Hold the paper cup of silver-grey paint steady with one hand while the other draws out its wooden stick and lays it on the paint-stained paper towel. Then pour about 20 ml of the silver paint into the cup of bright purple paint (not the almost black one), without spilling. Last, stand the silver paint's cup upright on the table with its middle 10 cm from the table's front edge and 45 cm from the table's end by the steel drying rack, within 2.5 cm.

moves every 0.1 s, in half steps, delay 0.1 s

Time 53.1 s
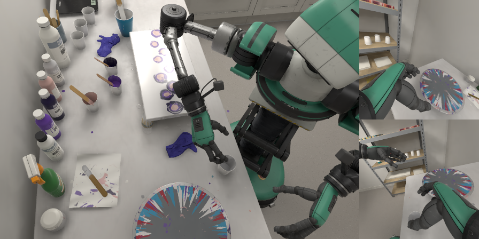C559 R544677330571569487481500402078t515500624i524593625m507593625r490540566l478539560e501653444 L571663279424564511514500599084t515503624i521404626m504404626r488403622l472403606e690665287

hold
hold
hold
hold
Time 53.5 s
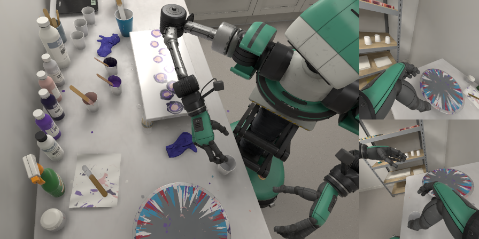C559 R544677330571569487481500402078t515500624i524593625m507593625r490540566l478539560e501653444 L571663279424564511514500599084t515503624i521404626m504404626r488403622l472403606e690665287

hold
hold
hold
hold
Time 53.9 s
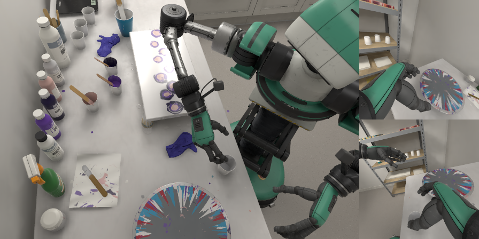C559 R544677330571569487481500402078t515500624i524593625m507593625r490540566l478539560e501653444 L571663279424564511514500599084t515503624i521404626m504404626r488403622l472403606e690665287

done
